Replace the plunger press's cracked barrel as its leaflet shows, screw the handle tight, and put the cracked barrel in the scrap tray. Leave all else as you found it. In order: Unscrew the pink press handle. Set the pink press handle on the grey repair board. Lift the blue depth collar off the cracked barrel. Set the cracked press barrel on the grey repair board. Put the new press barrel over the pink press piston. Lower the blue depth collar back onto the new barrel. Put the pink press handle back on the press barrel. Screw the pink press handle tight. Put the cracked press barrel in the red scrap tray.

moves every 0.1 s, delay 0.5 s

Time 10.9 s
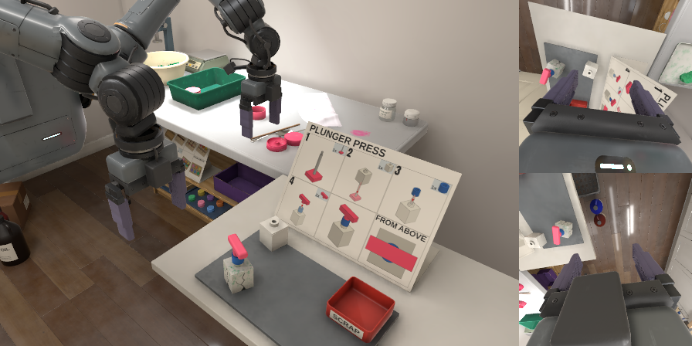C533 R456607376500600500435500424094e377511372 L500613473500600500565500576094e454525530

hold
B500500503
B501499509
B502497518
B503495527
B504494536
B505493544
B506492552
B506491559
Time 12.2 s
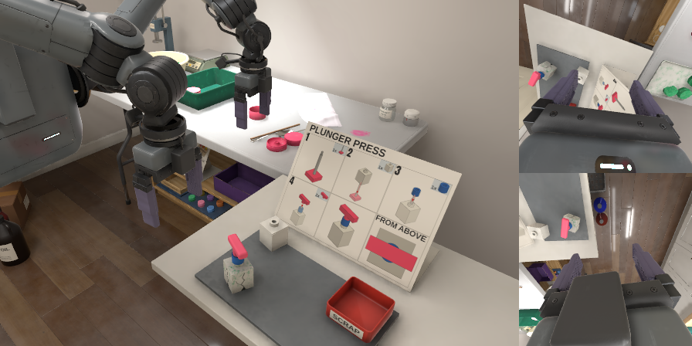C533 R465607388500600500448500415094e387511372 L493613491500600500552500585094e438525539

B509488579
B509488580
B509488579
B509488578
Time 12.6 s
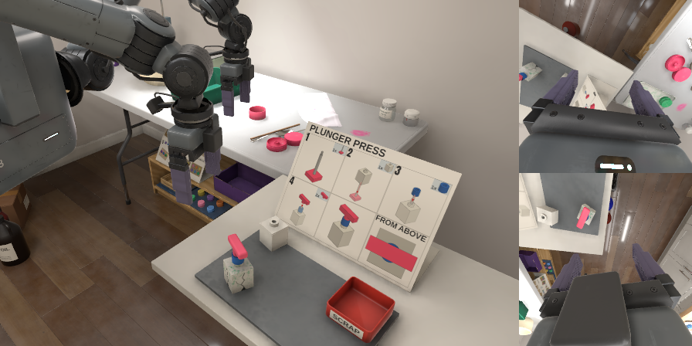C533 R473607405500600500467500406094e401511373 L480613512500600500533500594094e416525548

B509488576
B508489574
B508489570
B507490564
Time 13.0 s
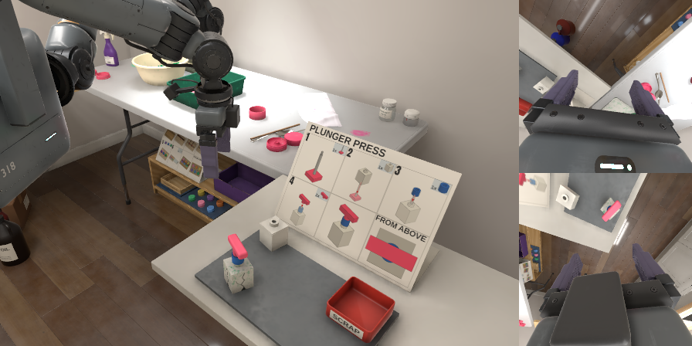C533 R479607427500600500491500400094e417511379 L459613532500600500509500600094e388525551

B506491557
B506492551
B505493544
B504495536
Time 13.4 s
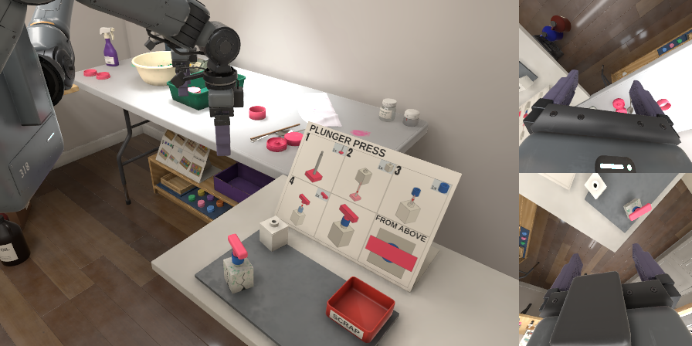C533 R479607448500600500514500401094e429511387 L435613546500600500486500599094e362525548

B503496527
B502497518
B501498509
hold
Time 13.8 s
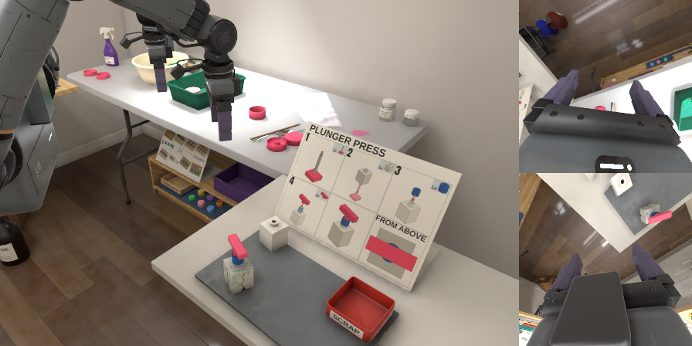C533 R476607463500600500529500404094e437511394 L417613552500600500471500596094e345525543

hold
hold
R500501498500501500460
R502507490500505500460
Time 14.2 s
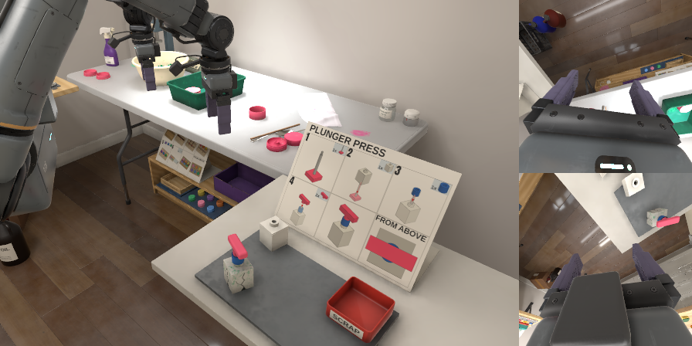C533 R474607468500600500535500406094e440511397 L410613554500600500465500594094e338525540

R505514481500510500460
R508522469500519500500
R509527461500528500460
R509531456500536500468e537512465
R510533454500541500500e550525457
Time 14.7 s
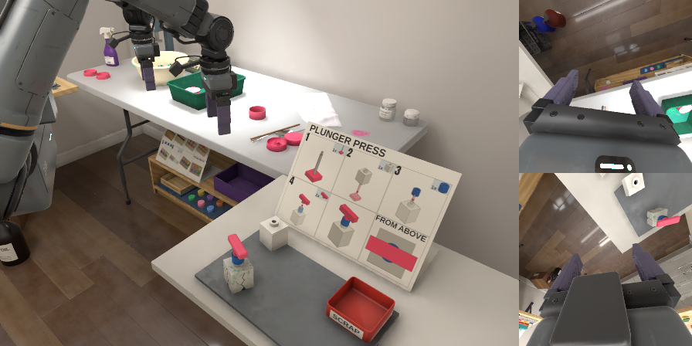C533 R475608466500600500532500405094e440510396 L410613554500600500465500594094e339525540

R511533453500543500500e552535453
R511532453499544500500e542536455
R511532454499542500500e533535457
R510531457500538500500e524531460
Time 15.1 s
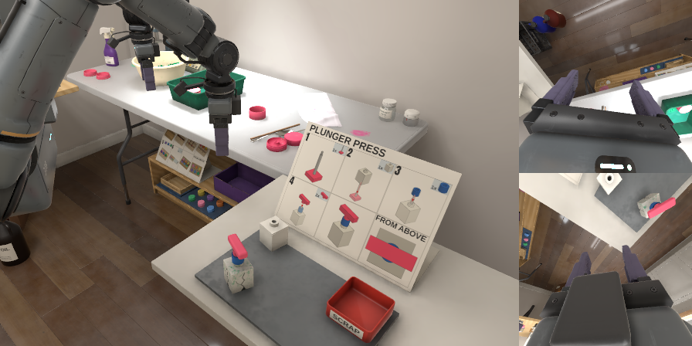C533 R478619450500600500492500400045e452513384 L410613554500600500465500594094e339525540

R508527463500529500500e518529464
R507522469499521500500e513526471
R505517477499514500500e509522477
R504512483500509500500e507519481
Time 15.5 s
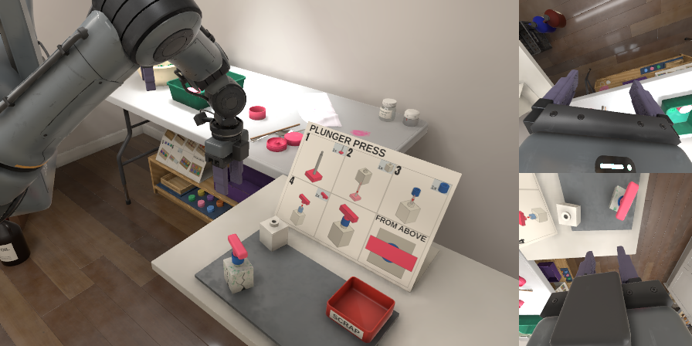C533 R483632432500600500438500422042e467524368 L410613554500600500465500594094e338525540

R502507490e504511489
Re501503497
hold
hold
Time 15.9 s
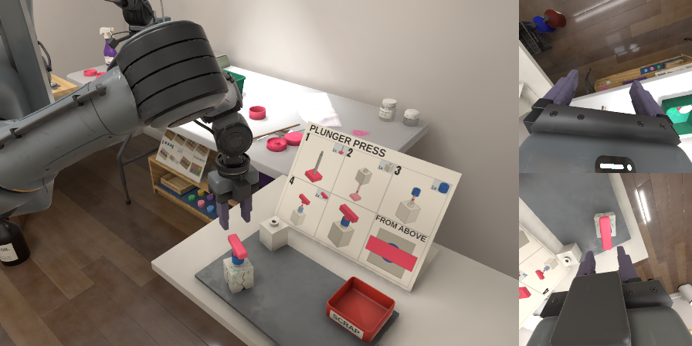C533 R486644415500600500411500455042e477540350 L410613554500600500465500594094e339525540

hold
hold
L500501500499502499500
L501503500499504498500
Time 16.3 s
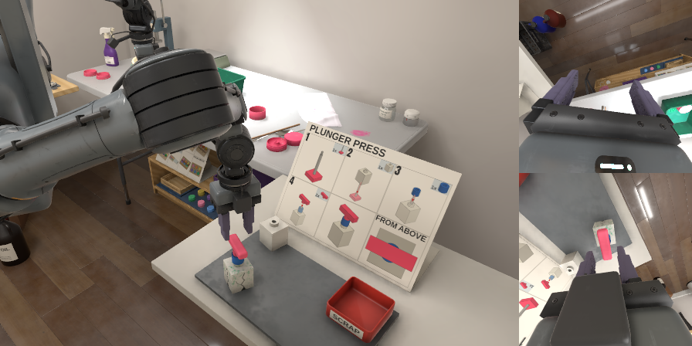C533 R487646413500600500409500458042e478543347 L410613554500600500465500594094e339525540

L502505500498506498500
L502507500498508497500
L503508500497510496500
L504509499497512495500
L505511499497514494500
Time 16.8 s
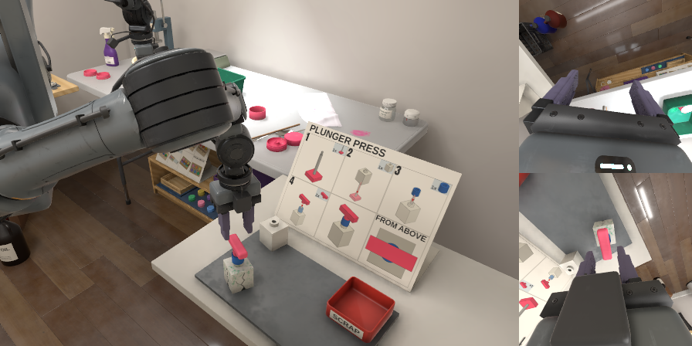C533 R487646413500600500409500458042e478543347 L411614554502600499468501595094e338526541

L506513498496516493500
L507514497496517492500e491520510
L509515496497519491500e491521510
L511516495497521489500e492523510
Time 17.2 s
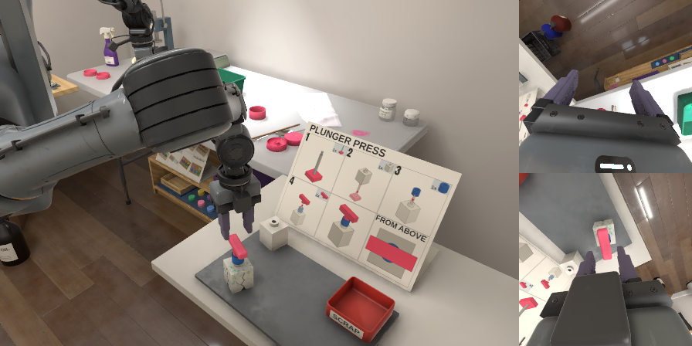C533 R487646413500600500409500458042e478543347 L412617554507600494483507598094e335530543

L512518493497522488500e492525510
L514518491498523487500e494526510
L517518489499525485500e495528510
L519518486500526483500e496530510
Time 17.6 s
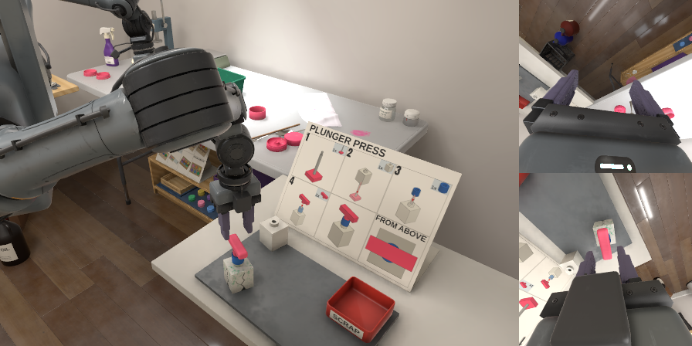C533 R487646413500600500409500458042e478543347 L415623552516598486510513599094e332538547

L521519483501527482500e499531510
L523518481502528481500e503530509
L525518478503528479500e505532508
L527516475504528478500e505533509
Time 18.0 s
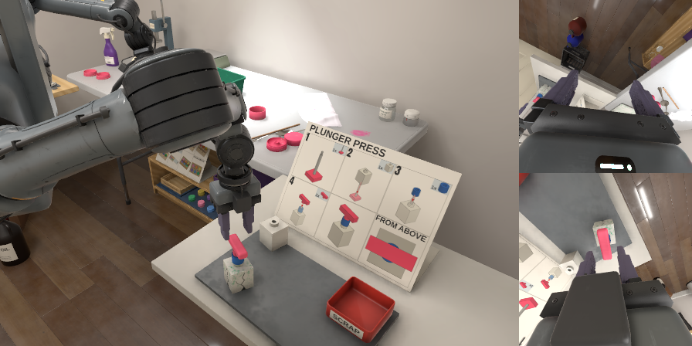C533 R487646413500600500409500458042e478543347 L421631549528592474547510588094e329549551

L528514472506528477500e508533508
L529513469507528476500e512532507
L530512467507527474500
L531510464508527473500
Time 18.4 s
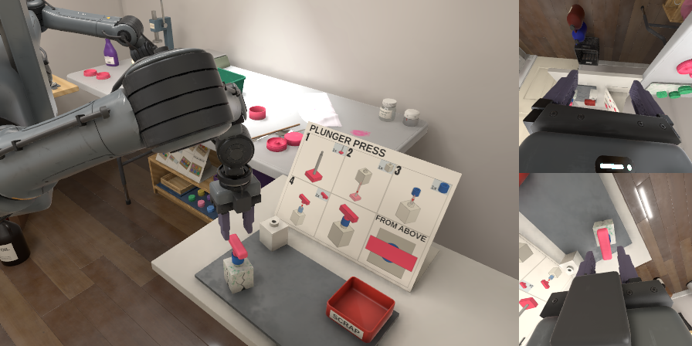C533 R487646413500600500409500458042e478543347 L431639540540583462579489560094e330563555

L530508461509526473500e520530504
L530505459510525472500e523526503
L529502458511525471500e525523502
L527501456512524471500e525524500
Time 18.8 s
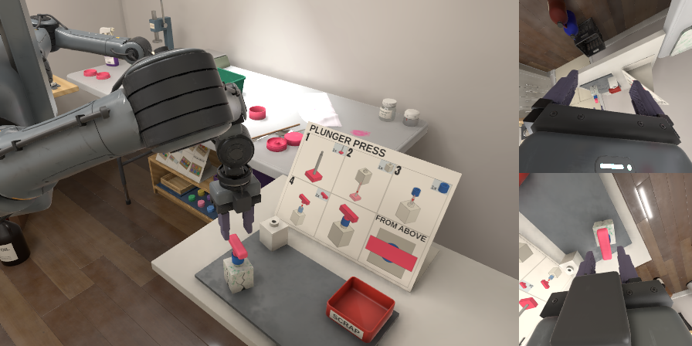C533 R487646413500600500409500458042e478543347 L444645527550570449586454520094e336578559

L526499455512522471500e527521499
R500500500 L523498454511521471500e529519498
L521496454512521471500e529515498
L519495455512519471500e530514496
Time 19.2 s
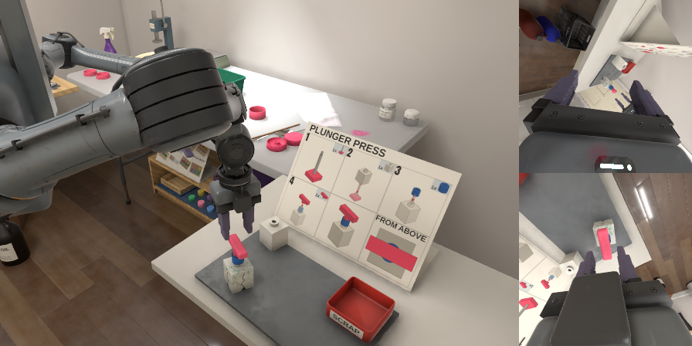C533 R487646413500600500409500458042e478543347 L458648508554557438559422480094e346591560

L517494456512518472500e529513495
L513495456511517473500e529509495
L511495457511515473500e529508494
L509494460511514474500e528506493
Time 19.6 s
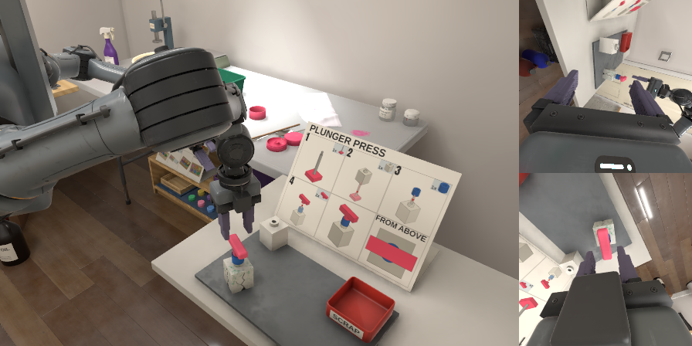C533 R487646413500600500409500458042e478543347 L468647488554544429509412453094e359599559

L506494461510514476500e527504493
L505495464509513477500e525503493
L503496467509511479500e524502492
L502495470508510480500e521500493
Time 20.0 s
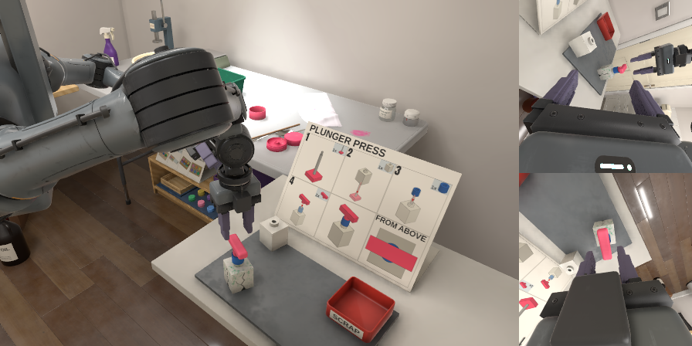C533 R487646413500600500409500458042e478543347 L475645468551535422461429442094e372604557

L501496472507510482500e520500493
L500498476507508484500e518500493
L500498479506507485500e515499494
L499498482505506487500e513498495
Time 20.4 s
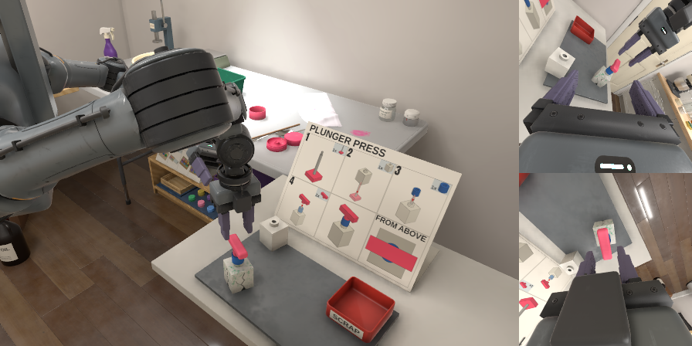C533 R487646413500600500409500458042e478543347 L477642452547530417429457444094e384605553

L499498485504505489500
L498499488504504492500
L499499491503503494500
L500499494501502496500
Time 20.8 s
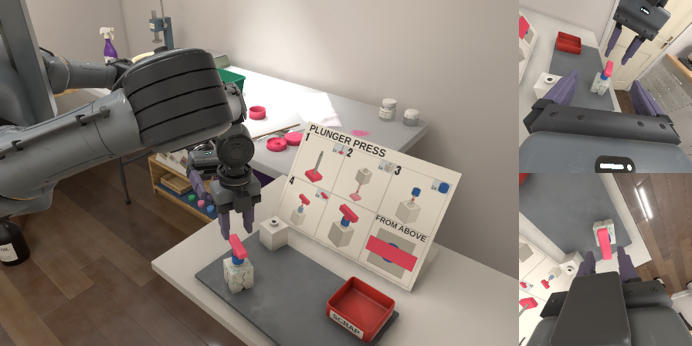C533 R487646413500600500409500458042e478543347 L477641441543527414414483452094e392605550

L500500497500501498500
hold
hold
L502512497500500500486
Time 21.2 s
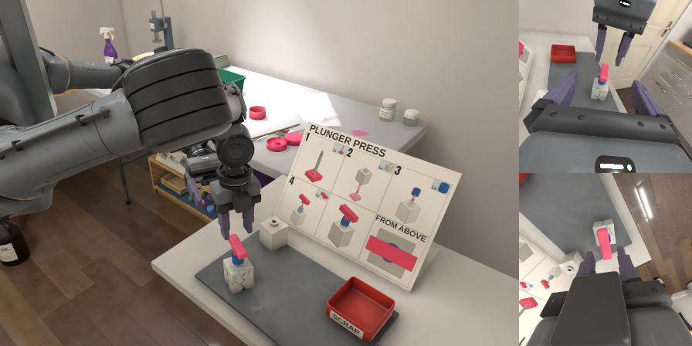C533 R487646413500600500409500458042e478543347 L477640436541526413410497457094e395605549

L504525493
L505538488e511517486
L506546486
L506545486
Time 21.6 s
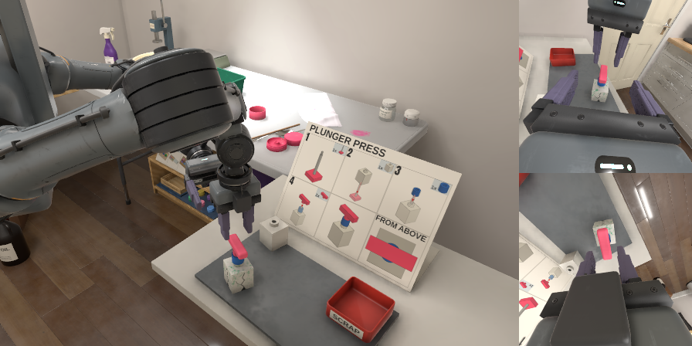C533 R487646413500600500409500458042e478543347 L477640435541526412409500458094e396605548

L504538488
L504529492
L503522494
L501512497
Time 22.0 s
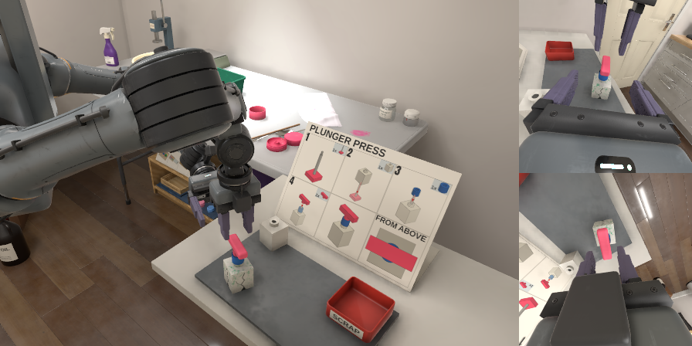C533 R487646413500600500409500458042e478543347 L479656430540525412409500458087e400613543

hold
L500500501
hold
R500502500500501500494 L501501498
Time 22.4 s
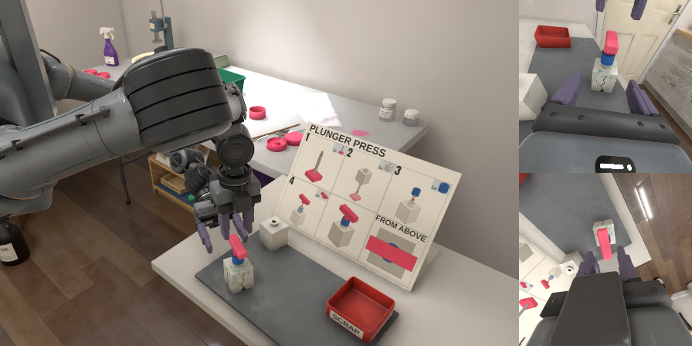C533 R487646413500600500409500458042e478543347 L481670426540525412409500458080e403620536

R500511500 L504505492
R501521500 L507509485500500500490
R501524500 L510510479
R500521500 L511508477
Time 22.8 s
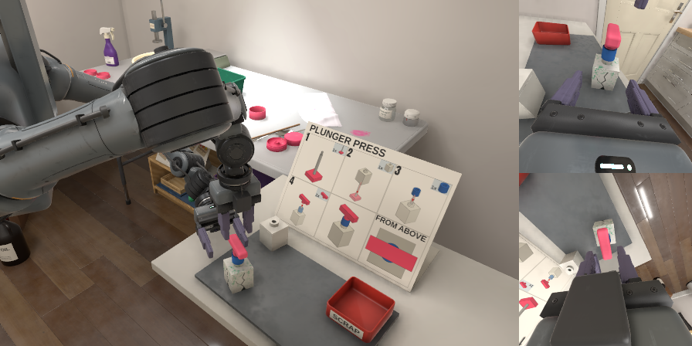C533 R487646413500600500409500458042e478543347 L481670426541526412409500458080e403621536

R500517500 L510505480
R500513500 L507503484
R500507500 L505502488
L504501491
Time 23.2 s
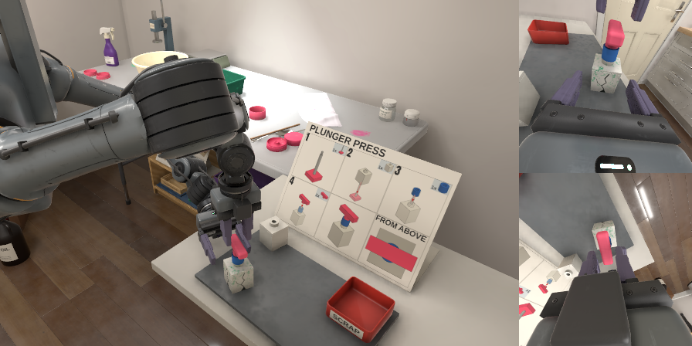C533 R487653413499600500409499458036e480547349 L484674420541525412409500458080e407624530

R500500500 L503500494
hold
hold
R500500500500500500464 L499500501500500500460
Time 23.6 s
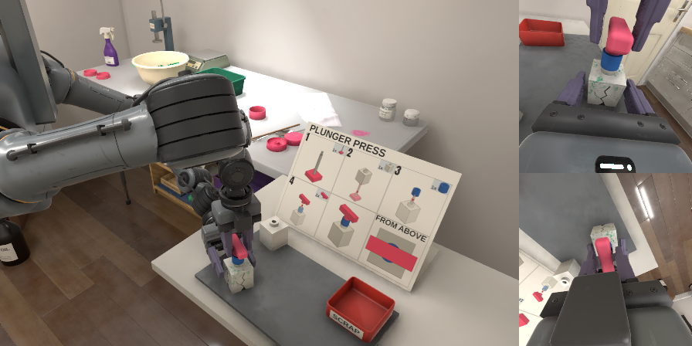C533 R487659413500600500409500458036e482550350 L487675412541525412409500458070e411626524

L500500500500500500460
L500500500500500500460
hold
hold
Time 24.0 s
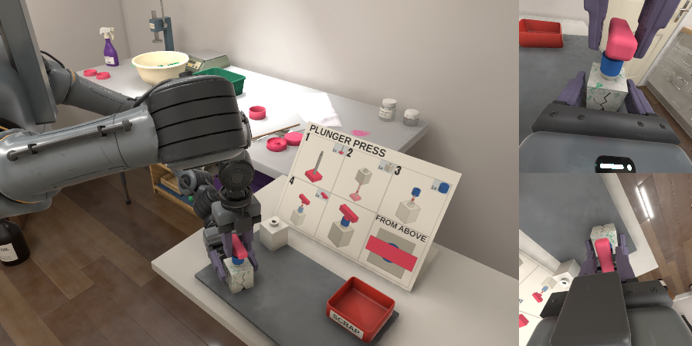C533 R487659413500600500409500458036e482550350 L488675411541526412409500458070e412626523

L500500500500500500460
L500500500500500500490
L500500500500500500490
L500500500500500500490
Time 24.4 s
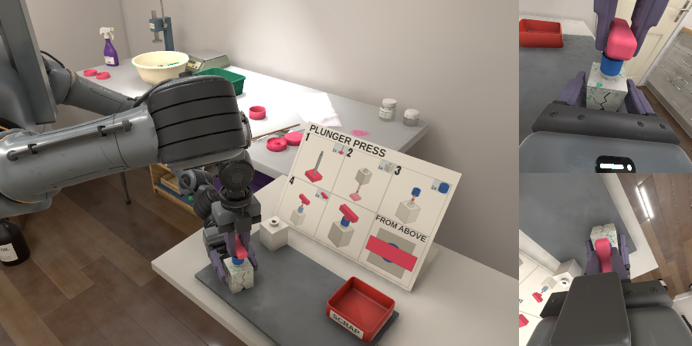C533 R487659413500600500409500458022e482550350 L488675411541525412409500458069e412626523

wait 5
R500500500500488500500
R500500500500475500500e501504498
R500500500500461500500
R500500500500451500500
R500500500500447500500
R500500500500450500511
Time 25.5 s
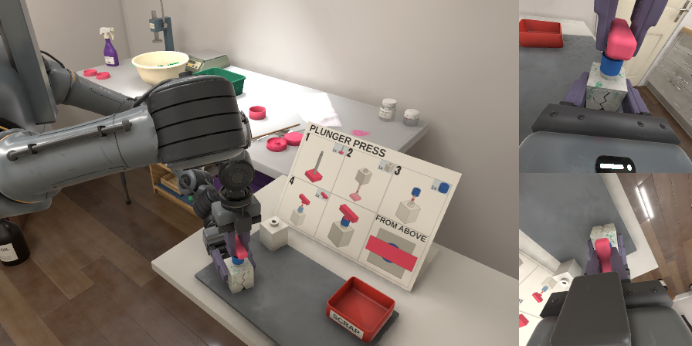C533 R487659413500600500409500458021e482550350 L488675411541525412409500458058e412626523

R500500500500469500500
R500500500500489500500
hold
hold
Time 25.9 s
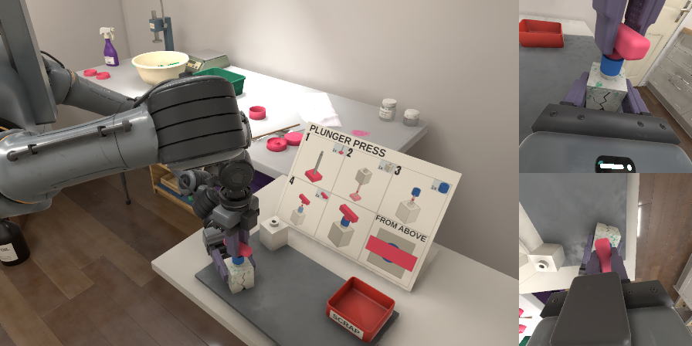C533 R487659413500600500453500412021e481549351 L488675411541525412409500458058e412626523

hold
R500486500
R500473498
R501478488
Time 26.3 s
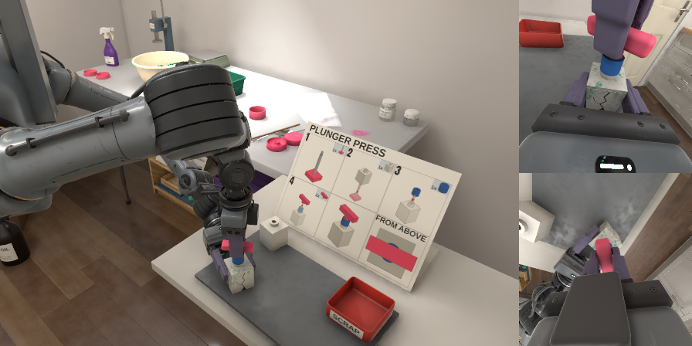C533 R487659413500600500490500401032e481548352 L488675411541525412409500458058e412626523

R502491477500500500474
R502500474
R503506478
R506514488e501505495
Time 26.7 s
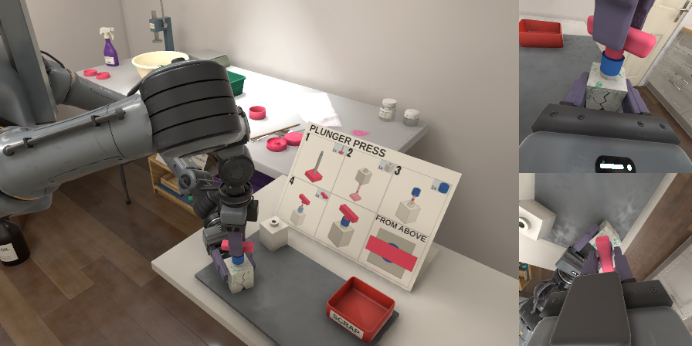C533 R487653413500600500489500401032e479545350 L488675411541525412409500458058e412626523

R510519499500501500500
R519514514500505500500
R524505526500510500500
R515500539500513500500
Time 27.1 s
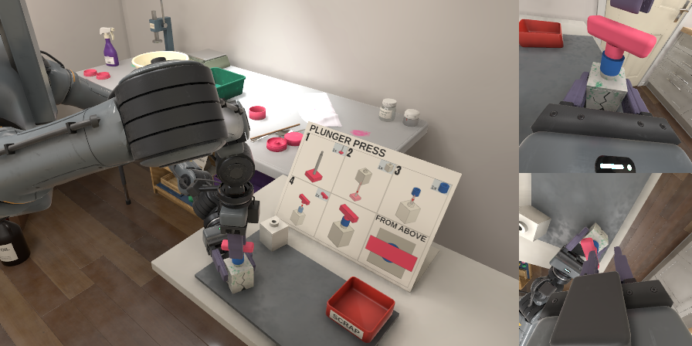C533 R488652403500600500489500401028e477545340 L488675411541525412409500458058e412626523

R498500546500515500500
R477500538500515499500
R461500522500515499500
R457500497501515500500
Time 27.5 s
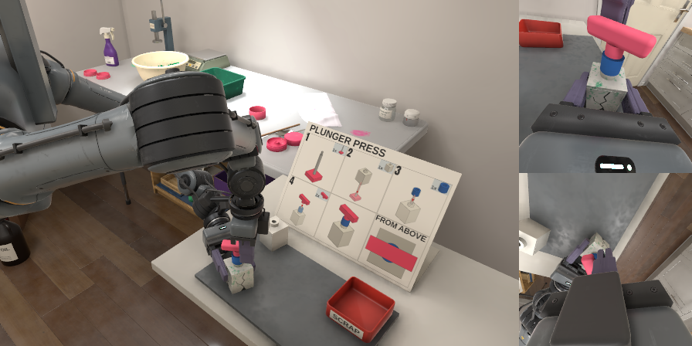C533 R496657407500600500482500402002e480548347 L488675411541525412409500458058e412626523

R462500476501515500500e498499476
R480500460500516500500e495497464
R501499455500516501500e493501456
R523499464500515501500e494506461
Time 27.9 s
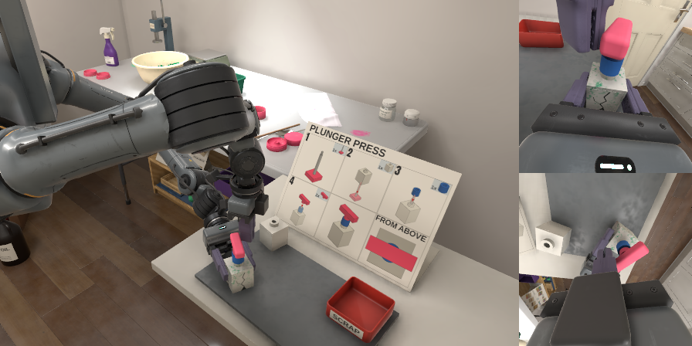C533 R490657422500600500462500407002e482550358 L488675411541525412409500458058e411626523

R539500479499515500500e499514475
R544500503499515500500e505514501
R538500524500515500500
R520500540500515500500
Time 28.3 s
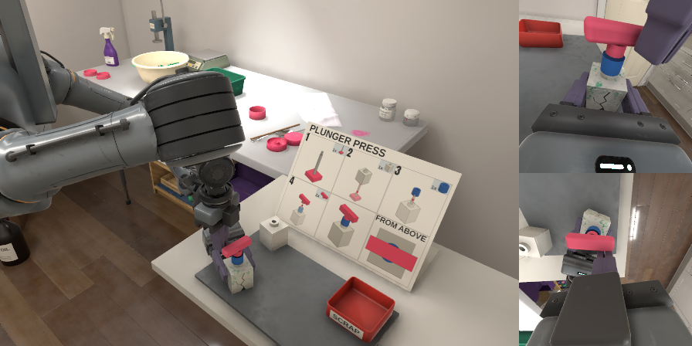C533 R478657409500600500439501421002e480550345 L488675411541526412409500458058e412626523

R497500545500515500500
R474500536500515499500
R460500520500515499500
R456500496501515500500
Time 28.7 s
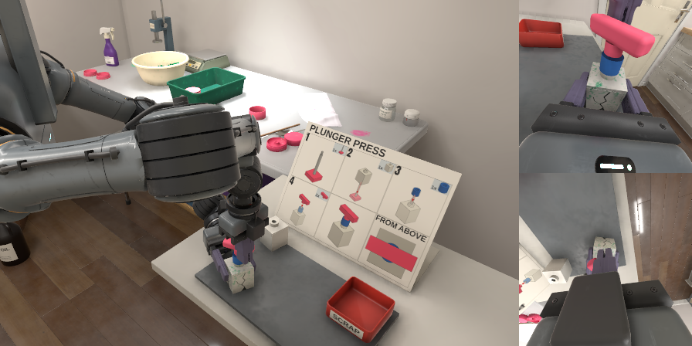C533 R495657408500600500422500437002e482555344 L488675411541525412409500458058e412626523

R463500475501515500500e498501474
R483500459500515500500e494498463
R504499456500515501500e491500456
R525500465500515501500
